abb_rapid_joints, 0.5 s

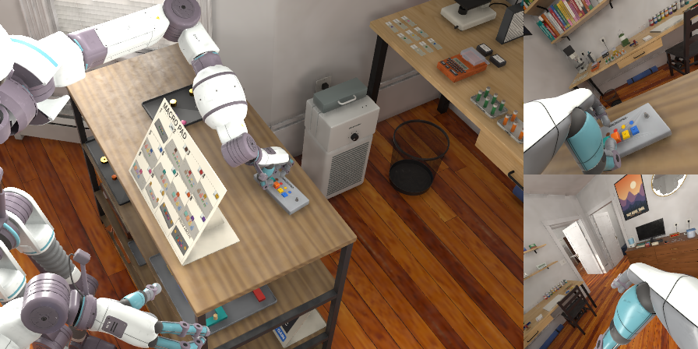R joints 49 71 -13 123 -114 61 -91, 653 -322 511, 41 70 -58, 88 -48 4, 119, tips 21 -14 152, 30 130 154, 6 130 155. L joints 96 62 -115 107 39 -80 121, 642 452 49, 5 5 -100, -50 -86 -7, 14, tips 24 -34 133, 26 -83 135, 9 -54 92. Torso joints 552. Base. Camera 990 -926 1702, -18 63 -75, 95 30 2
T_ROB_R: MoveAbsJ [48.6,70.6,-12.9,123.0,-113.7,61.1,-91.3], vmax, fine, tool0;
T_ROB_R: g_MoveTo 119.0;
T_ROB_R: Set_thumb [21.3,-13.6,151.9];
T_ROB_R: Set_index [29.9,129.6,153.6];
T_ROB_R: Set_middle [5.8,130.2,154.5];
T_ROB_L: MoveAbsJ [96.2,62.0,-115.4,107.1,38.9,-80.1,121.5], vmax, fine, tool0;
T_ROB_L: g_MoveTo 14.3;
T_ROB_L: Set_thumb [24.0,-33.8,132.9];
T_ROB_L: Set_index [25.6,-82.8,135.2];
T_ROB_L: Set_middle [8.7,-54.4,92.4];
Set_torso [552.3];
Set_base [0.0,0.0,0.0];

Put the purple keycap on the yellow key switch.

T_ROB_R: MoveAbsJ [48.7,70.7,-12.9,123.1,-113.7,61.2,-91.2], vmax, fine, tool0;
T_ROB_R: Set_thumb [21.2,-13.5,151.9];
T_ROB_L: MoveAbsJ [99.9,79.6,-114.9,118.4,37.2,-70.1,116.5], vmax, fine, tool0;
T_ROB_L: g_MoveTo 14.4;
T_ROB_L: Set_thumb [24.1,-33.7,132.9];
T_ROB_L: Set_index [25.7,-82.9,135.2];
T_ROB_L: Set_middle [8.7,-54.0,91.9];
Set_base [-0.1,-0.1,0.0];
